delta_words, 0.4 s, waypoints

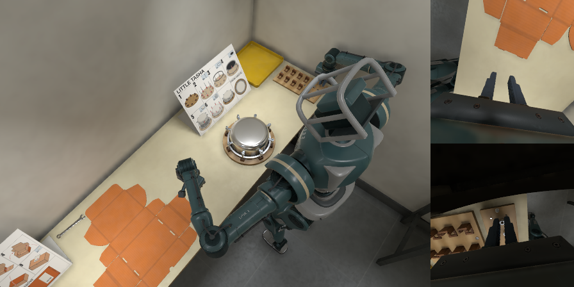R 523 1339 1105, 0 100 -1, 79 -1 -62, 10. L -172 1216 454, -1 100 -1, -85 0 53, 26. Base. Camera 1381, -6 88 48, 100 6 0

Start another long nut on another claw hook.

R left 15 up 71 near 19 ccw 16 close 10 L right 0 B500500500
